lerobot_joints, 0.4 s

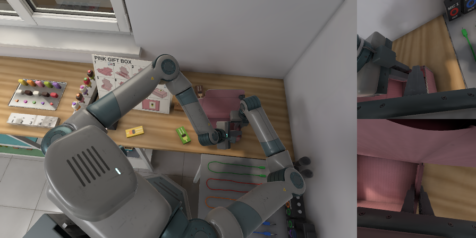R joints 63 30 -72 88 65 -94 20, 648 -184 31, 3 -4 -100, 56 -83 4, 11. L joints 90 -5 -125 103 21 -62 79, 600 -203 81, 67 -41 -62, -73 -53 -44, 0. Torso joints 731. Base. Camera 107 -161 1056, 35 24 -90, 57 -82 0
{"right_j1.pos": 63.2, "right_j2.pos": 30.4, "right_j3.pos": -71.6, "right_j4.pos": 88.4, "right_j5.pos": 64.7, "right_j6.pos": -94.0, "right_j7.pos": 19.6, "right_grip.pos": 8, "left_j1.pos": 90.5, "left_j2.pos": -5.4, "left_j3.pos": -124.8, "left_j4.pos": 102.7, "left_j5.pos": 20.9, "left_j6.pos": -62.0, "left_j7.pos": 78.6, "left_grip.pos": 0, "t1.pos": 730.7, "forward.pos": 0.0, "left.pos": 0.0, "turn_left.pos": 0.0}

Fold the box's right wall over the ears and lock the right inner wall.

{"right_j1.pos": 63.2, "right_j2.pos": 30.5, "right_j3.pos": -71.5, "right_j4.pos": 88.6, "right_j5.pos": 64.9, "right_j6.pos": -94.0, "right_j7.pos": 19.7, "right_grip.pos": 6, "left_j1.pos": 90.5, "left_j2.pos": -5.5, "left_j3.pos": -124.5, "left_j4.pos": 102.7, "left_j5.pos": 21.5, "left_j6.pos": -62.2, "left_j7.pos": 78.0, "left_grip.pos": 1, "t1.pos": 735.6, "forward.pos": 0.1, "left.pos": -0.1, "turn_left.pos": 0.0}
